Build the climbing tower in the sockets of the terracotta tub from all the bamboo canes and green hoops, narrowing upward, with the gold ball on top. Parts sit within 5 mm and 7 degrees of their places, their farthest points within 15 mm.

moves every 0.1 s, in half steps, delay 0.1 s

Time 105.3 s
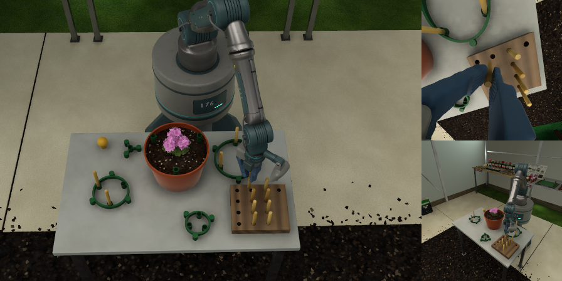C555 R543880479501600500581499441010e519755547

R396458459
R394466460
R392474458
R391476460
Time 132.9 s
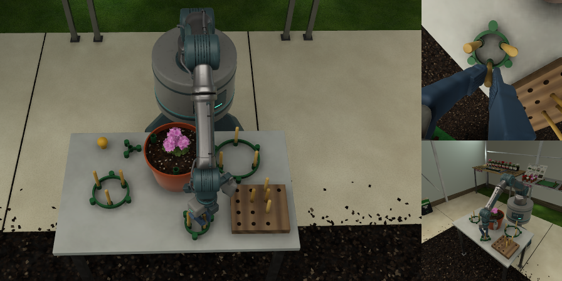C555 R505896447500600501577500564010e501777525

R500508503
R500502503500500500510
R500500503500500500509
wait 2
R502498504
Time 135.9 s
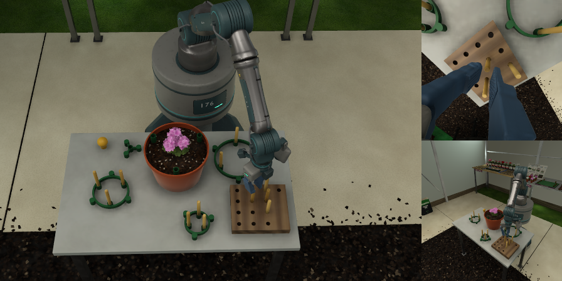C555 R548883472499600500578500563019e522760542

R499558502
R499550502
R497536500
R494524498
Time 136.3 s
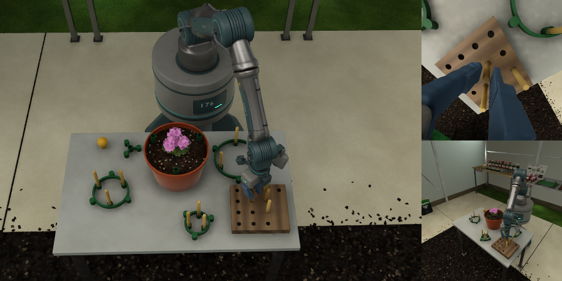C555 R548894472500600501577499564019e523765538

hold
hold
hold
R500502503500500500481
hold
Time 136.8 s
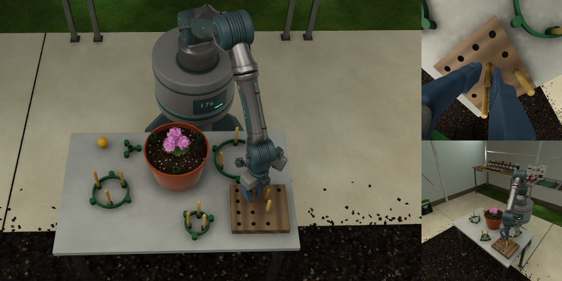C555 R547895472500600500577499564019e523766537

hold
hold
R499488502
R499464502
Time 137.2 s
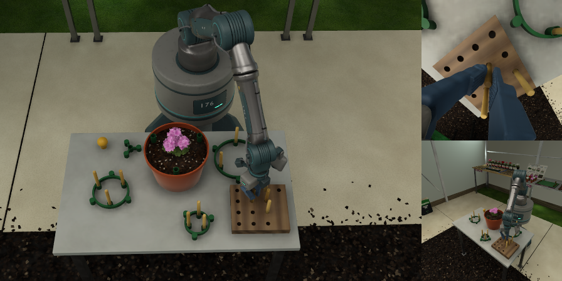C555 R548896472500600501577499564010e523766537

R494434501
R486412501
R466404503
R442408504
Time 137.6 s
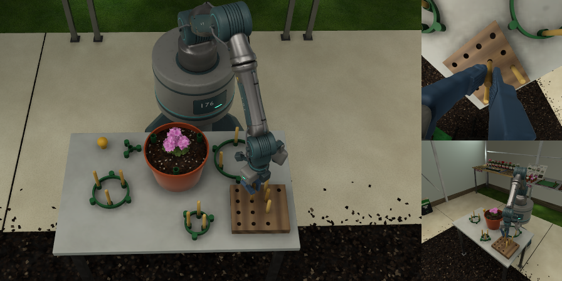C555 R546884472501600500577499564010e521760542

R424414505
R417420504
R412424503
R409428503
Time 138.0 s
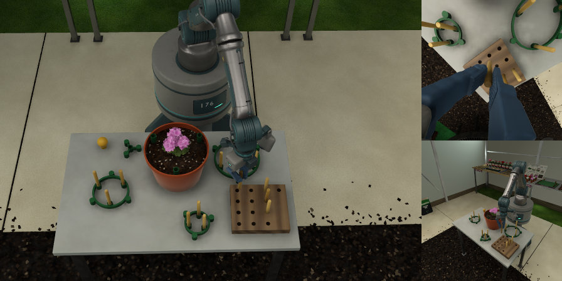C555 R533866472501600500577499564010e512751550

R407428507
R407430507
R404434510
R403438511
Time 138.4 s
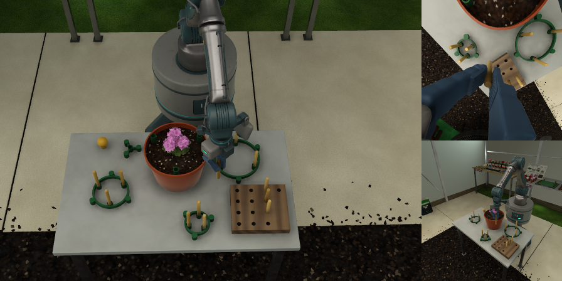C555 R514851473501600500577499564010e502744557

R400444519
R399452526
R397464537
R398476546500500503500
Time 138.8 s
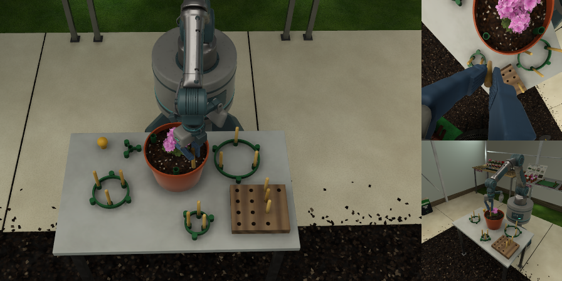C555 R493839476501600500577499564010e495740564

R399490554
R403506562
R409520570
R418532575
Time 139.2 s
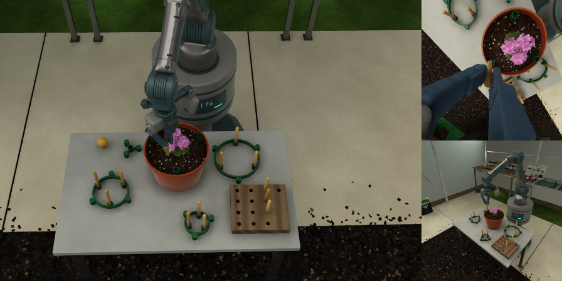C555 R472836486501600500577499564010e488736572

R427544580
R433554582
R439560582
R441564581
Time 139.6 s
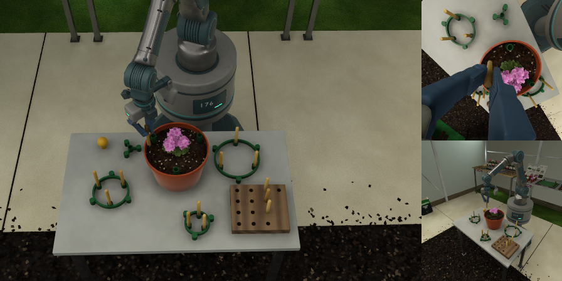C555 R456844501501600500577499564010e484734579

R444570578
R446576575
R452582569
R455588564
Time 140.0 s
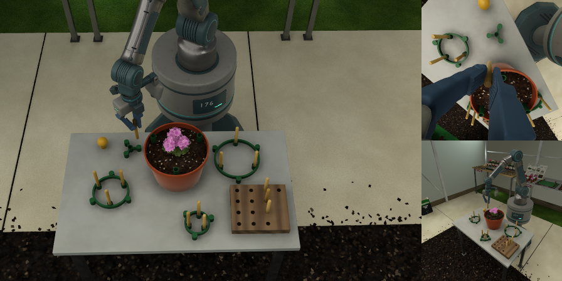C555 R445858517501600500577499564010e479734581

R463594555
R470598543
R479590529
R488576518
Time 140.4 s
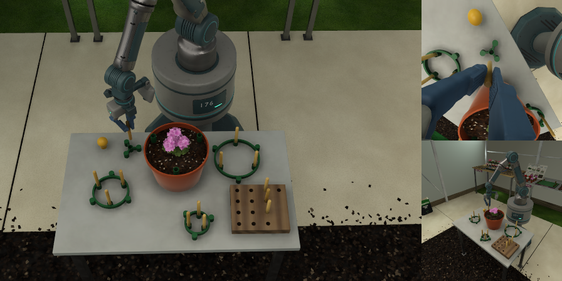C555 R437877528501600500577499564010e470738575

R497552510
R502526504
R502506501
hold
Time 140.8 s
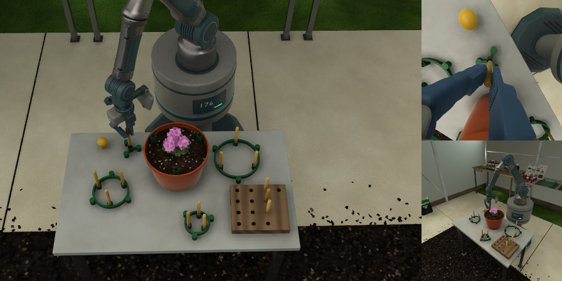C555 R435888530500600501577499564010e464743569

hold
R499508502
R500518503
R502528501
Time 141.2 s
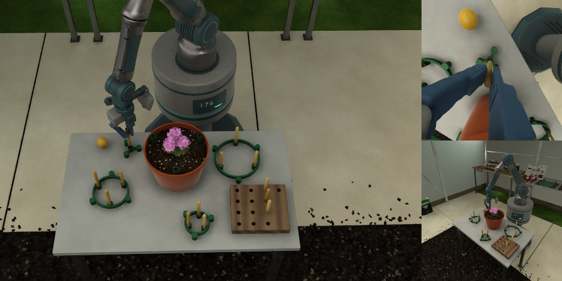C555 R435889530500600501577499564010e464743569

R502532501
R500528500
R500524503
R500522503
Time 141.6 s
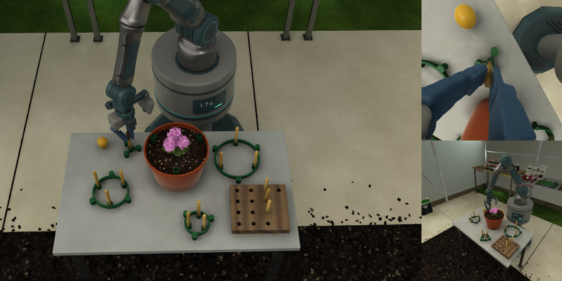C555 R435894530500600501577499564010e461746566

R500522503
R500516503
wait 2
R500506503
R500502503499500502510
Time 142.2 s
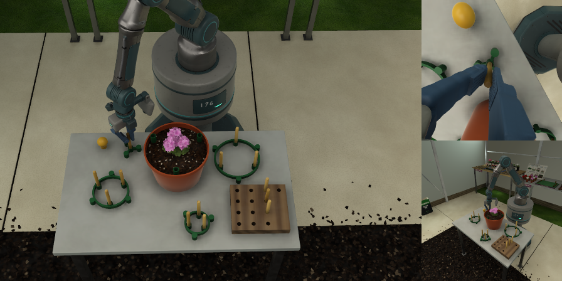C555 R435896530500600500577499564010e460748564

R500502503499500502509
hold
R502500501
R502498501
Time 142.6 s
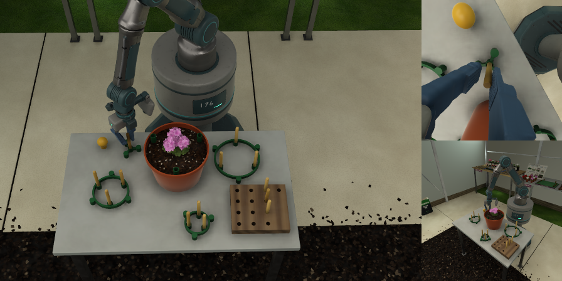C555 R435896530500600500577500564019e460748564

R505490504
R505480507
R503456505
R499436504
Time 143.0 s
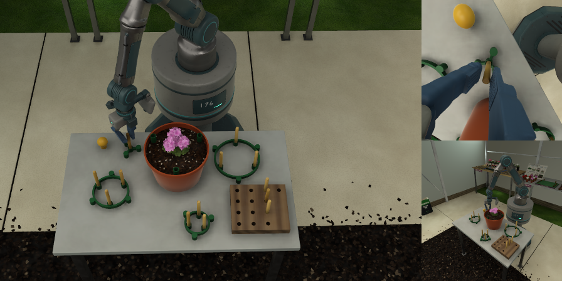C555 R435893530500600500577500564019e461746566

R481424508
R460432514501500498533
R431472521
R413518527500502500500
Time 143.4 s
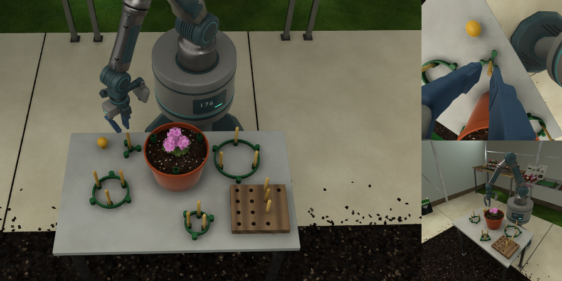C555 R430879532500600500577500564022e466740575

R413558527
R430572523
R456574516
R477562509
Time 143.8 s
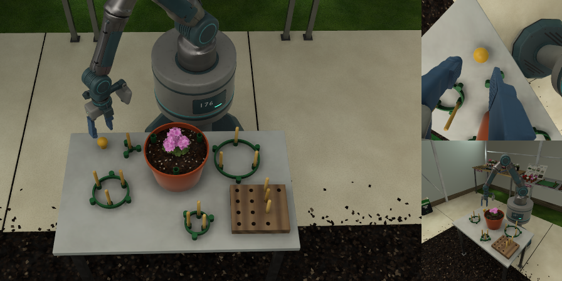C555 R414890536501600500578499563052e454746573

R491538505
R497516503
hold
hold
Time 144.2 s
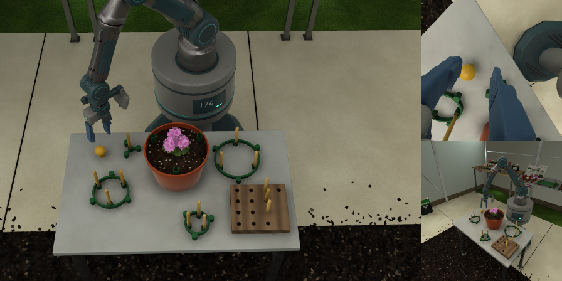C555 R412896537500600500577500563052e448751570

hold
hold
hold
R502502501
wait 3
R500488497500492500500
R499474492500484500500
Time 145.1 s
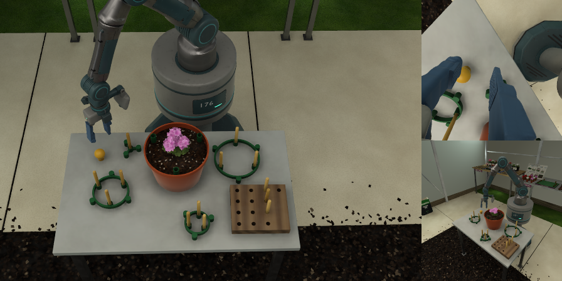C555 R412896537500600500577500563052e448751569

R495466475500474500500
R490472461500468500500
R490496453500464500500
R490520456500466500500
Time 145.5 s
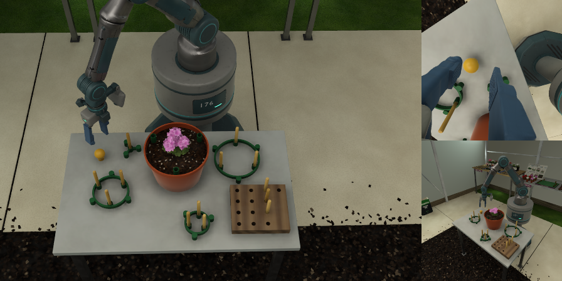C555 R411890531500600500564500577052e451749570

R492532468500472500500
R495532483500478500500
R500520497
R500508500499496502500
